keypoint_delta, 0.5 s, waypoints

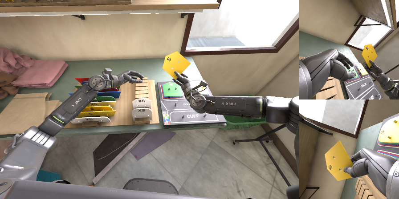R 135 383 483, -75 -27 61, 49 38 78, 0, tips 15 36 104, 18 48 106, 3 43 105, -10 38 101, -24 42 92. L -43 388 440, 96 24 -15, -14 -8 -99, 14, tips 13 -26 105, 20 -53 105, 6 -52 105, -8 -34 56, -18 -33 50. Base. Head 4 51. Camera 582, 0 78 63, 100 0 0

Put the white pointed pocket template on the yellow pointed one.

R495512498523518536521530528t496531481i498477488m501492494r501497498l500501500 L481487429474579537462573547t500500500i500500500m500500500r500500500l500500500 B500500500 E501500
